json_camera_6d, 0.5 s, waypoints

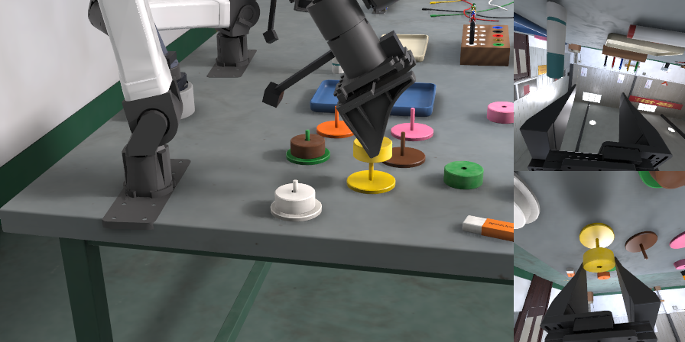R 149 -38 1011, 52 82 24, 19 -38 91, 49. L 153 -322 1531, 94 28 -21, 32 -42 85, 75. Camera 443, -5 -91 -41
{"right": {"position": [0.149, -0.038, 1.011], "rotation": [-0.831, 0.431, 0.352, 0.186, -0.382, 0.905], "gripper": 0.049}, "left": {"position": [0.153, -0.322, 1.531], "rotation": [-0.156, 0.864, 0.479, 0.317, -0.416, 0.853], "gripper": 0.075}}

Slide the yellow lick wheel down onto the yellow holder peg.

{"right": {"position": [0.149, -0.033, 1.013], "rotation": [-0.836, 0.424, 0.349, 0.185, -0.380, 0.906], "gripper": 0.044}, "left": {"position": [0.153, -0.322, 1.531], "rotation": [-0.156, 0.864, 0.479, 0.317, -0.416, 0.853], "gripper": 0.075}}
